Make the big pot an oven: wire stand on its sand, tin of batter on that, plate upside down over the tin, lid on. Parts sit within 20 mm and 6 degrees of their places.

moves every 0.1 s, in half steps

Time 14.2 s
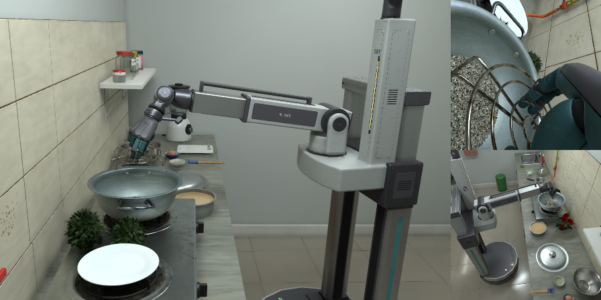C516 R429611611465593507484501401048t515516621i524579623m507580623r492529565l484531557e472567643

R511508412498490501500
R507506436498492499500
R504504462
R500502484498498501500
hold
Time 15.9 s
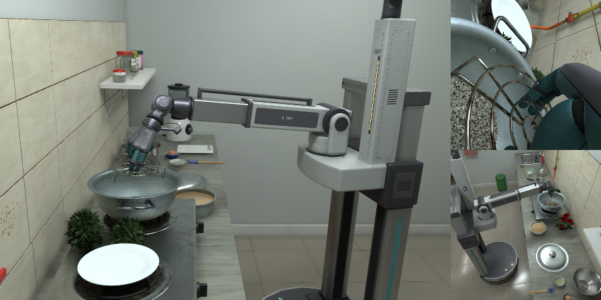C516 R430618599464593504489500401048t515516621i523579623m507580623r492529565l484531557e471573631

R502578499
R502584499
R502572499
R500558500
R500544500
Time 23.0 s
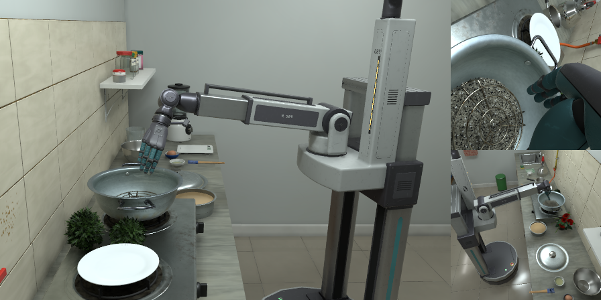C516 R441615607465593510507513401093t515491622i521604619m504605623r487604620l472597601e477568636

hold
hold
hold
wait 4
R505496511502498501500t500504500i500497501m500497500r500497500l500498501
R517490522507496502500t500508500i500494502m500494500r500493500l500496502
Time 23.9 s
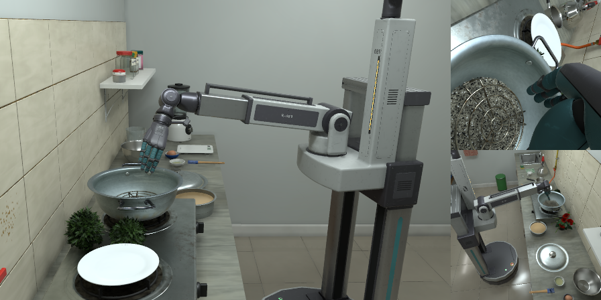C516 R442615609464593511508515401093t515493622i521602619m504603623r487604620l472600599e477568636

R532484539514490504500t500510500i500491502m500491499r500490500l500493503
R546482554521486507500t500511500i500490502m500490499r500490499l500494503
R559484564525484508500t500511500i500491502m500489500r500490499
R569488570528480505500t500511500i500493501m500489500r500490500l500497501
R571498569531480500500t500510500i500493501m500489500r500489500l500496502
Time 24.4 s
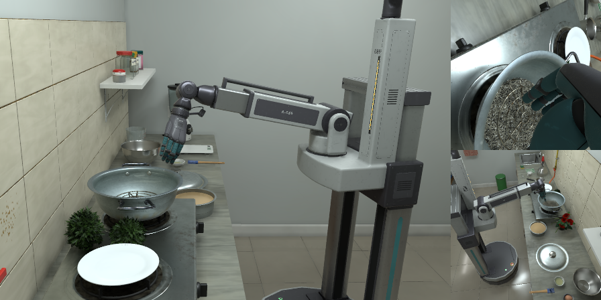C516 R457611625456587524521536409064t515509622i521588623m504587623r488588619l472593603e492562642

R571512569532482495500i500491500m500489500r500489500l500495502
R570530564531482491500t500505500i500490500m500489500r500489500
R567546560530484488500t500504500i500489500m500489500r500489500l501495502
R558560552526486482500t500505500i500493500m500495500r500495500l501493502
R552572546526488480500t500505500i500495500m500495500r500495500l501492502
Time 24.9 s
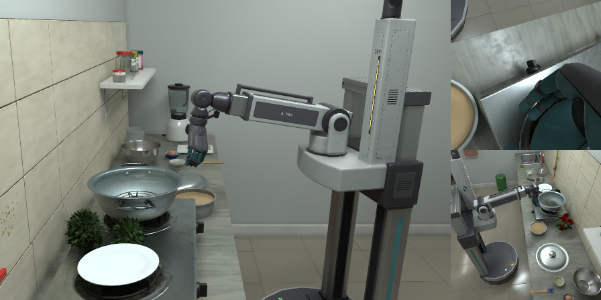C516 R475622642459583539539554426041t515518622i521575623m504573623r488573619l472584606e505568646

R546580539522490481500t500506500i500496500l500491502
R543586534519490480500t500506500l500492502
R537590527517492479500t500498500i500499500l500492501
R534590524515492479500t500503499i500496500m500498500
R533584522514492482500t499502500i500499500m500500501l500499500
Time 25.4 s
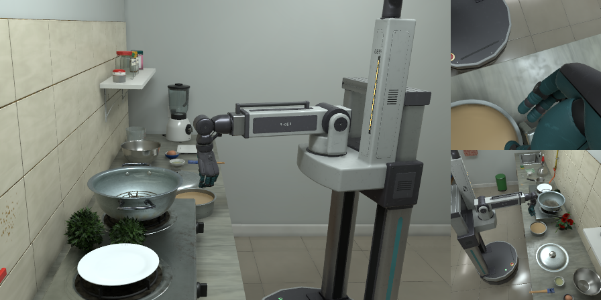C516 R487647650470581550555558440033t515522622i521570623m504569623r488570619l473573608e508588646

R530574517510496485500t500504499i500501500m500499500l500499500
R520554511506498490500t500509498i500497499m500498499
R510534507502498493500t500499500i500501500m500500499l500499500
R503516503t500504500i500498500m500499500
R501504502t501507499i500497500m500499500
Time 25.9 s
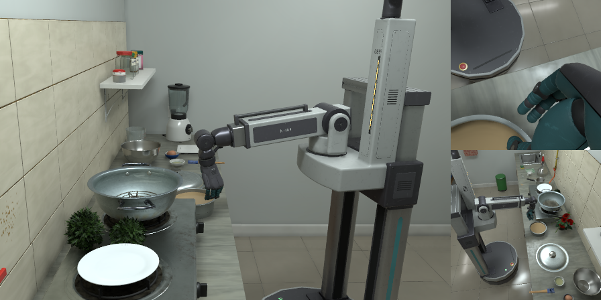C516 R491657653474581553560556443026t515528621i521569623m504568623r488570619l472572608e508599645

R498500501500500500500t501513496i500494499m500497499
R498500501t500496501i500501500m500502500
R498502501t499491502
R499510502i500504501m500503501
R497522503500498500500
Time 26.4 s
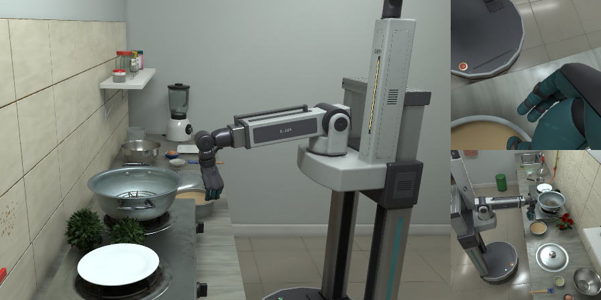C516 R491659653474581553560556444029t515526622i521570623m504570623r488570619l472572608e508600645

R493542506
R494556508500498500500
R492554508
R491548507
R492544508
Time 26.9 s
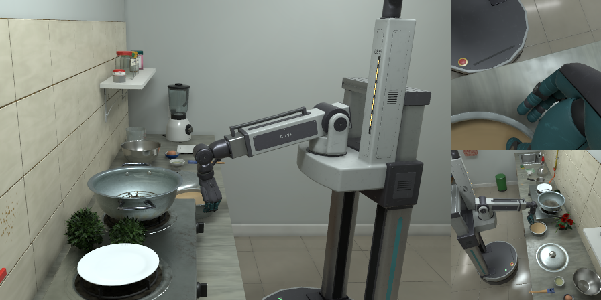C516 R489673655474581553561557445030t515525622i521570623m504570623r488570619l472572608e507611646

R492540508t500502500i500498500m500498500r500498500l500496500
R494534508t500505500i500495500m500495500r500495500l500495500
R495526505t501511497i500494499m500497499r500494500l500494500
R497514503t500501500i500499500m500499500r500499500l500499500
Rt500499500i500499500m500499500r500499500l500499500
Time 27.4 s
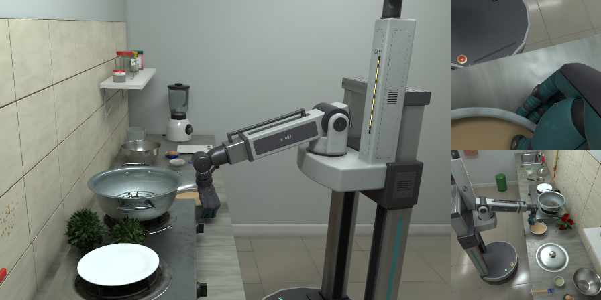C516 R488680656474581553561557445020t515531621i521565623m504567623r488566620l472567608e505618648

Rt501512496i500492498m500495499r500496500l500497500
Rt500499501i500499500m500499500r500498500l500499500
Rt500500501i500498500m500497500r500496500l500496500
Rt499498503m500497501r500495500l500496500
Ri500498500
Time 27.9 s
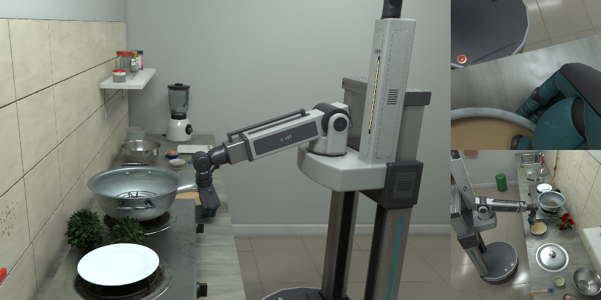C516 R488680656473581553561556444015t515532622i521562623m504563623r488561620l472563608e505617648

Rt500504500i500497499m500496500r500495500l500496500
Rt500505500i500496499m500495500r500495500l500496500
Rt500505500i500498500m500495500r500495500l500496500
Rt500499500i500501500m500495500r500494500l501496499
Ri500501500m500500499r500494500l501495499
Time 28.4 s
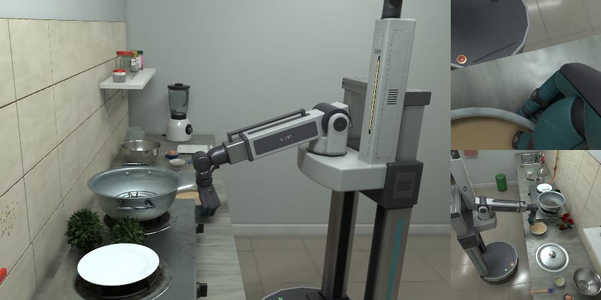C516 R488679656474581553561556444009t515535623i521559622m504558624r487553620l472556607e505617648

Ri500498500r500499500
Rl500499500
Ri500501500
Ri500499500
Rt500501500i500496499l500496499
hold
Rt500503499i500499500l500497500
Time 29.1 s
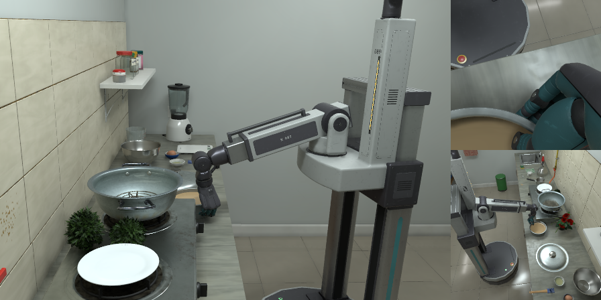C516 R488680656473581553561556444008t515534622i521556621m504559623r487553620l472551606e505617648

Rt502520492i499491497m500495498r500498499l500503501
Rt505535482i499482493m500490496r501496498
Rt507540473i499476489m501488494r501495498
Rt506537475r501493497
Rt506538475i495476489m501487494l500498500
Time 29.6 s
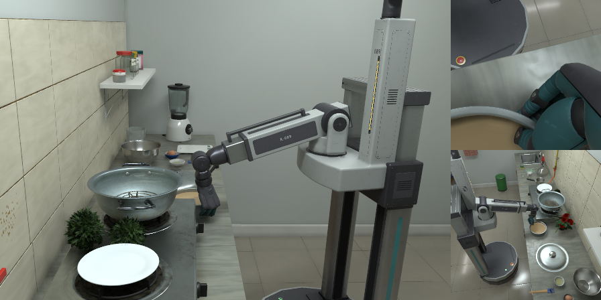C516 R488680656474582552562555444000t516541620i522555621m505557622r487553620l472554607e504617648

hold
hold
hold
R499494498
R499488498
R498474501
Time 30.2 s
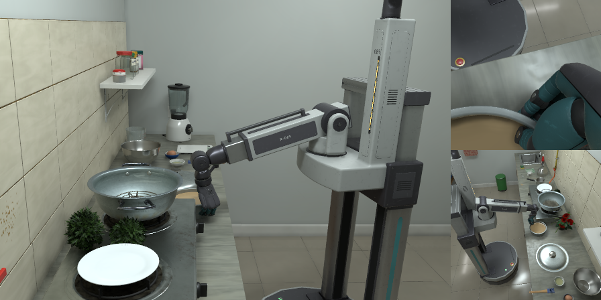C516 R488679656475582551562554443000t515541620i521555621m504557622r487553620l472552607e504617649

R499462504
R500460508
R500462508
R501464504
R501472502
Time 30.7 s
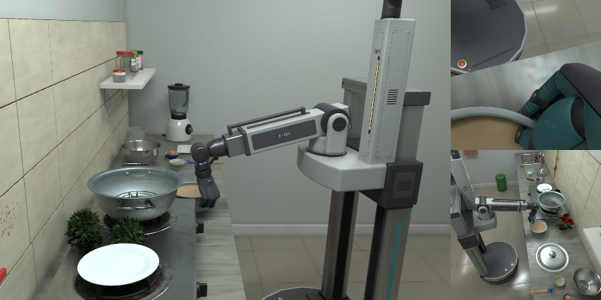C516 R488671658475583551562553443000t515542620i521556621m504557622r487553620l472552607e504610650

hold
hold
hold
R500486500
R501478502505498505500
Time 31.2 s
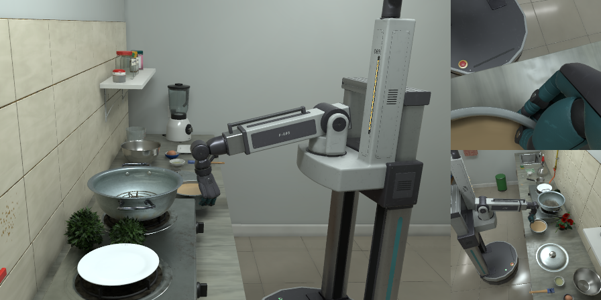C516 R488669658476583551563553443000t515542620i521556621m504557623r487553620l472552607e504609651

R501466504
R502452506506496507500
R501436510506496507500
R501424512506496507500
R501414510506494507500
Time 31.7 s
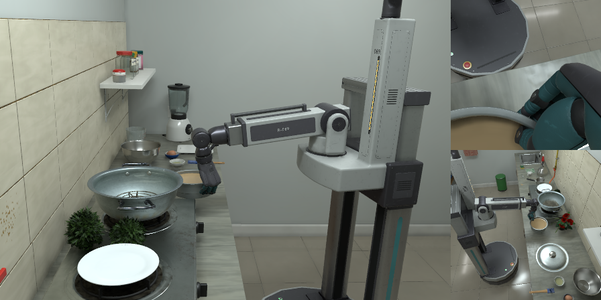C516 R488656660474583549564553445000t515542620i521556621m504557623r487554620l472552607e505598652

R500406506506492507500
R499404504508490506500
R498406501508490506500
R496408493506488507500
R494410485506486507500
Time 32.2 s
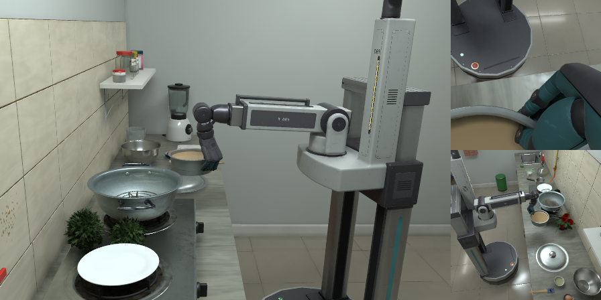C516 R488631661468583546569554452000t515542620i521556621m504557623r487553620l472552607e506578652

R491418474506484507500
R488428464506484507500
R485438454506482507500
R482450445504480507500
R476460436504480507500
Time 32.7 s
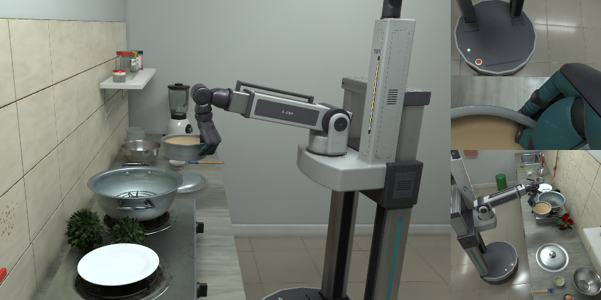C516 R484614650460582541576554464000t515542620i521556621m504557623r487553620l472552607e504564642

R472468429504480507500
R466478424502480508500
R462484423502482508500
R459490426502484508500
R455492427502484508500
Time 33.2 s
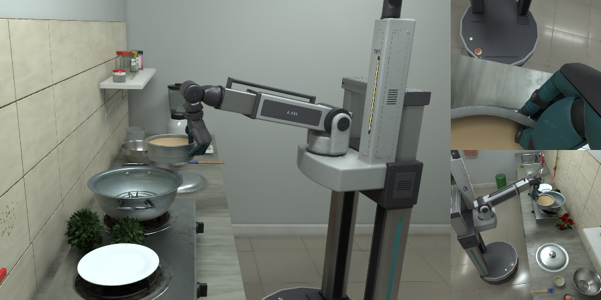C516 R475610631455582534581554477000t515542620i521556621m504558623r487554620l472552607e495560624

R453496430501486510500
R450500431501488510500
R449502435500488508500
R447506438500488508500
R448508442500490508500
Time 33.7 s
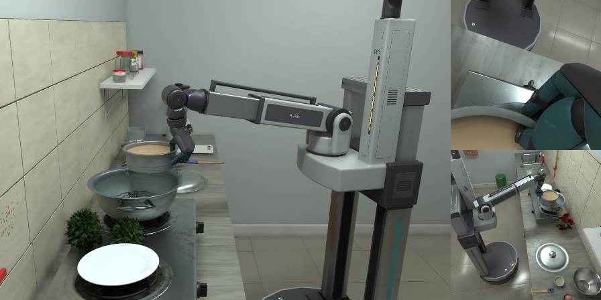C516 R459612610450582527583555488000t515542620i521556621m504558623r487554620l472552607e482561607

R452506447500492508500
R460504459501494510500
R471504471501496510500
R483500482
R489496491498498509500
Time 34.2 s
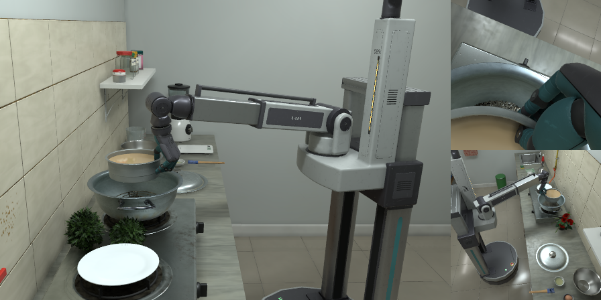C516 R448616599448582525583555492000t515542620i521556621m504558623r487554620l472552607e472564597

R497492497
hold
R503490503501500510500
R503490503501500512500
R502492501501500512500
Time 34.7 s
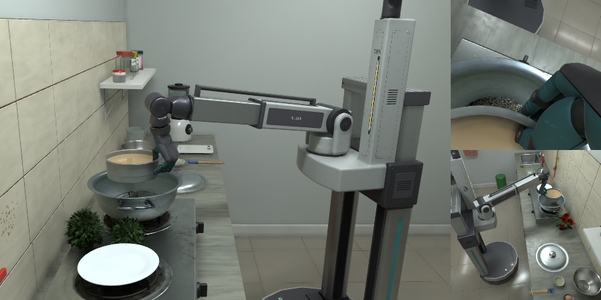C516 R447616598447581524582556492000t515542620i521556621m504558623r487554620l472552607e472564596

R502492501
R502492501501500510500
hold
R503490503
hold
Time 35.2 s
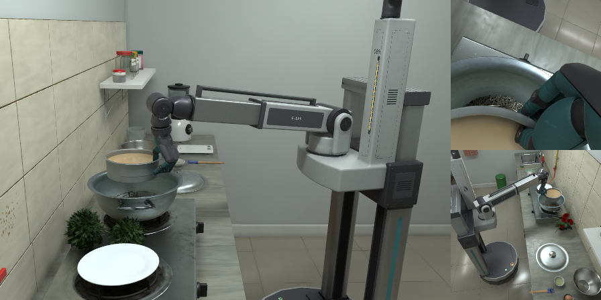C516 R447616598446580524581558492000t515542620i521556621m504558623r487554620l472552607e473564596

hold
R503490503
hold
R503490503
hold
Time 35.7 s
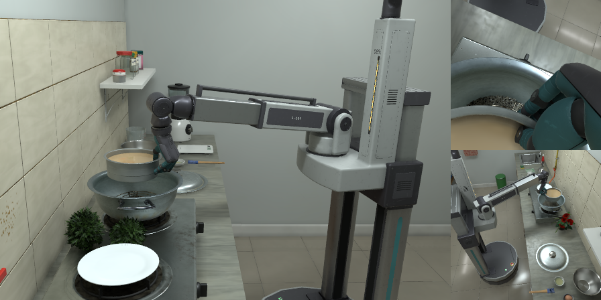C516 R448615598446580524581558492000t515542620i521556621m504558623r487554620l472552607e473564597

hold
hold
hold
hold
hold
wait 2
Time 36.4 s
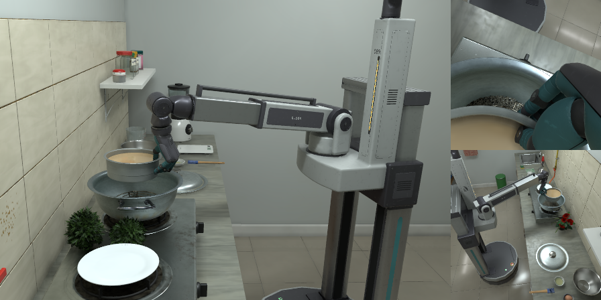C516 R448615598446580524581558492000t515542620i521556621m504558623r487554620l472552607e473564597

R502500501
R504510501
R504528501
R504542501502500506500
R506550500501500504500
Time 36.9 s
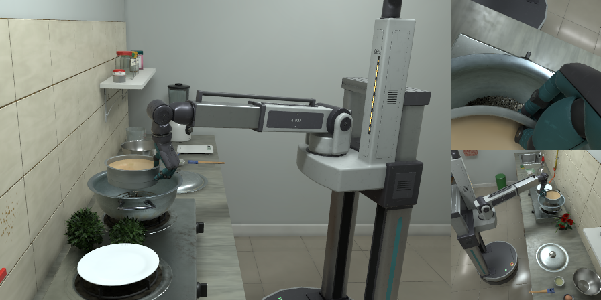C516 R448623598446580525582557493000t515542620i521556621m504558623r487554620l472552607e473571596

R504546499499500504500
R502536501499500502500
R501526502498500501500
R501516502498500499500
R501510502499500496500
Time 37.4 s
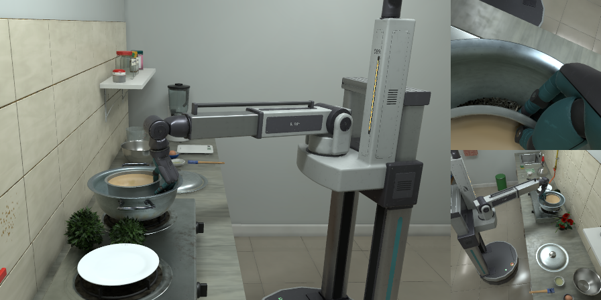C516 R448634598450583523584553492000t515542620i521556621m504558623r487554620l472552607e470580597

R501506502499500496500
R501504502497500497500
R501504504497500497500
R501504502499500498500
R499502502500500500500
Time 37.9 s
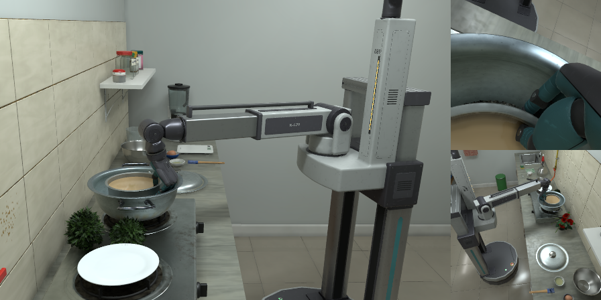C516 R448637597457588522589546491000t515543620i521556621m504557623r487553620l472552607e467583597

hold
hold
hold
Ri498475488m501486494
R495504504498500492500t505529482i499481492m501490495r501496498l500502500
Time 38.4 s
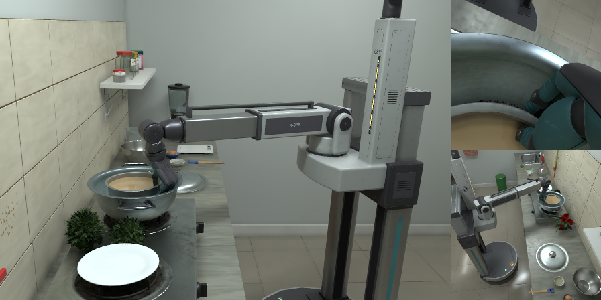C516 R448637598457588522589546491000t515543620i521556621m504557623r487553620l472552607e466583597

Rt502510495i499494498m500498498r500503499l500505501
R493500504t500498501i501500500m500499500l500506501
R495490504t500491502i501505501m500504500r501504499l500506501
R497478503t500486502i501508501m500507500r501510500l500507500
R501464502t500484501i500511501m500511499r500512501l500509500
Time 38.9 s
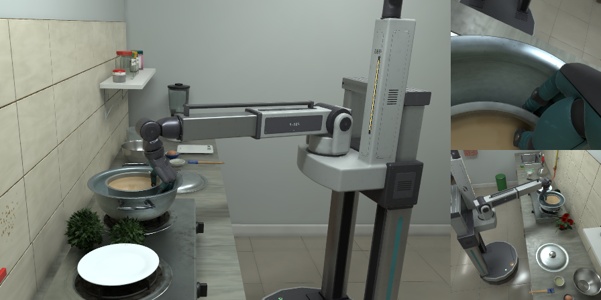C516 R447635598460589521590543491011t515535622i521561622m504562623r488559619l472560608e464581598

R504456499501500502500t500497501i501503501m500502500r500504501
R506450498502500506500t500499500i500501500m500501500r500502500l500507500
R506448500501500510500t500502500i500498500m500498500
R504452501502500516500r500501500
R504458501503500520500
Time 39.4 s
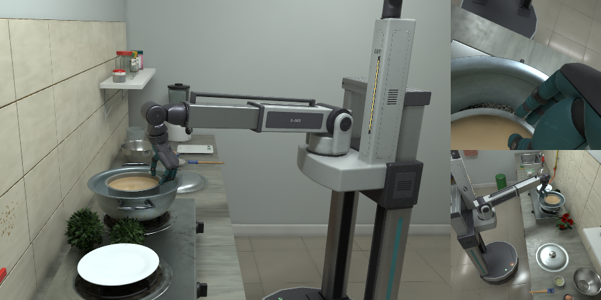C516 R449622598453585522586550492021t515530622i521566623m504566623r488565619l472569608e470569597

R502470501505500517500m500499500
R500480500503500512500
R498490501502500506500
R499498502
hold
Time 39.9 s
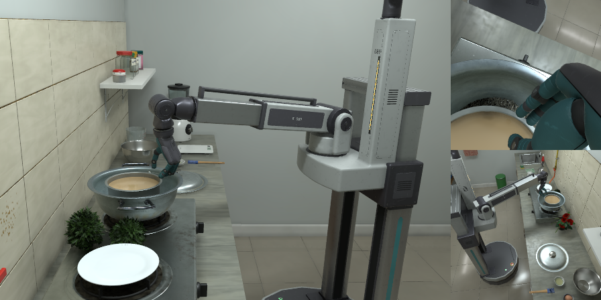C516 R449617597445580524581558493021t515530622i521565623m504565623r488565620l472569608e475566596

hold
hold
hold
R498500501
R498502501
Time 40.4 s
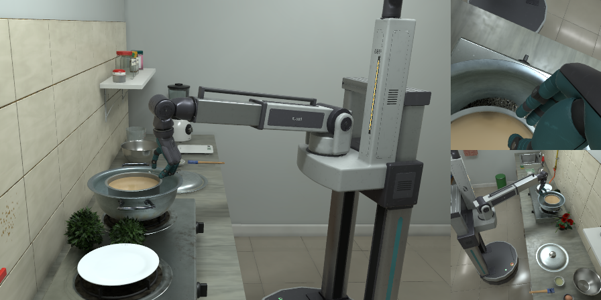C516 R449617597445580524581558493021t515530622i521565623m504565623r488565620l472569608e475566596

R498502501
hold
hold
hold
hold
hold
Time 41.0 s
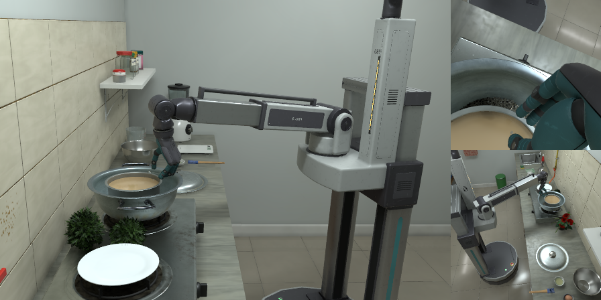C516 R449617597445580524581558493021t515530622i521565623m504565623r488565620l472569608e475566596

hold
hold
hold
hold
hold
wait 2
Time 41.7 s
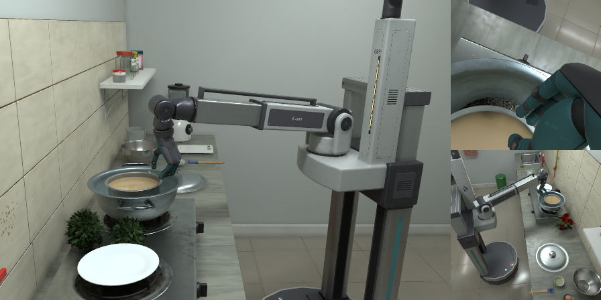C516 R449617597445580524581558493021t515530622i521565623m504565623r488565620l472569608e475566596

hold
R500494492499498502500
R502488479498496507500
R509480456495492512500
R515474436494486516500
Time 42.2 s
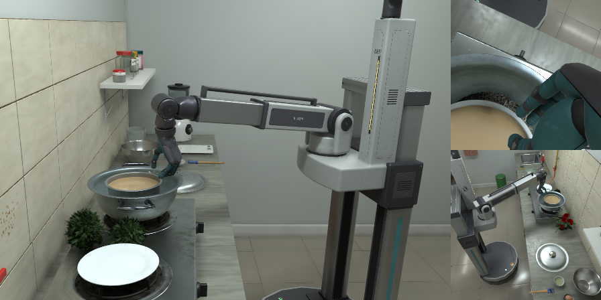C516 R450615592440578521578562494021t515530622i521565623m504565623r488565620l472569608e478564592

R519474420493482521500
R523482411492482523500
R526498408492480523500
R528514407492480523500
R525528412493480521500
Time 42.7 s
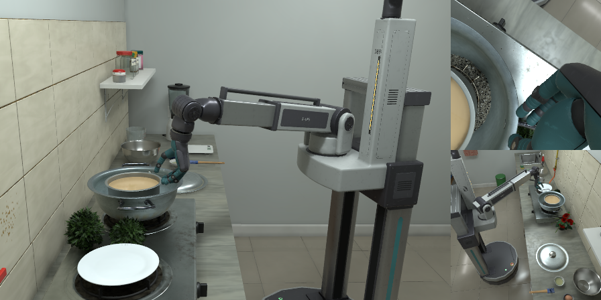C516 R456612566423564505564577503021t515530622i521565623m504565623r488565620l472570608e495563576

R524542416493480519500
R524552421493480519500
R523560425494480516500
R519562428494480516500
R519566426494478516500
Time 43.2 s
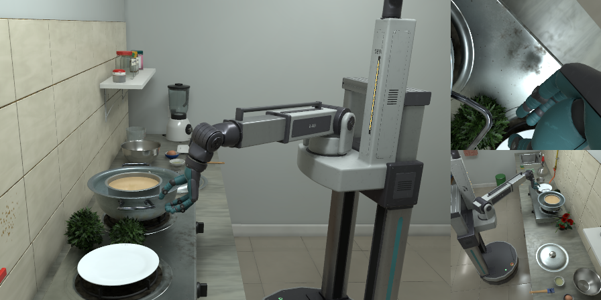C516 R462626543414549487549587509021t515530622i521565623m504565623r488565620l472570608e509579562

R517566429496478514500
R517566429496480514500
R516558431493480512500
R514548438493480512500
R510534456496486509500
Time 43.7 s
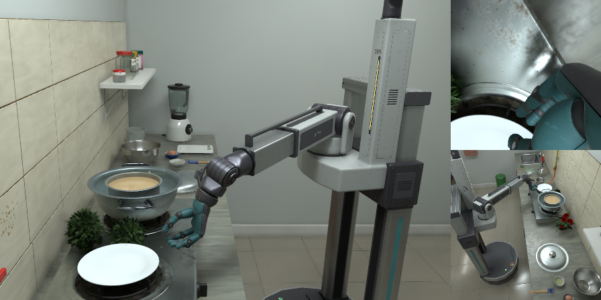C516 R467641523412536469534593513021t515530622i521565623m504565623r488565620l472570608e517596551

R505522474497490505500
R501508489
R499502498
hold
hold
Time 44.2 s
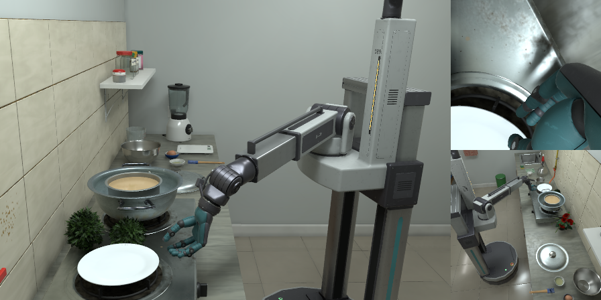C516 R468644518413534465531594513021t515530622i521565623m504565623r488565620l472570608e519599549

hold
hold
hold
R494510502
R491522498
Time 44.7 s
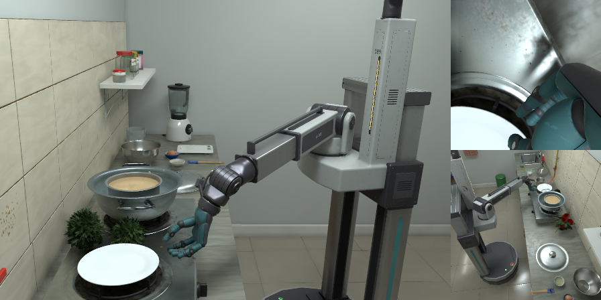C516 R467645518413534465532594513021t515530622i521565623m504565623r488565620l472570608e518600550

R484530494
R476532490
R467524486
R463512485
R466504489
